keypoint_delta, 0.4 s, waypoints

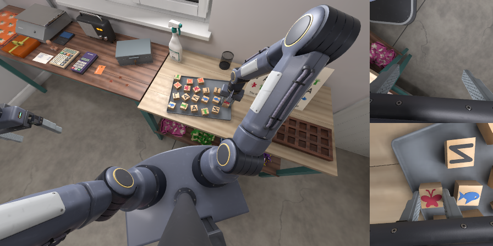R 246 678 434, 0 100 0, -93 0 36, 36. L -478 415 146, 0 100 0, -97 0 -25, 110. Base. Head -14 66. Camera 709, 0 91 41, 100 0 0

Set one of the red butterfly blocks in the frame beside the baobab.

R505456498493499502507499499 L500500500500500500500500500 B500500500
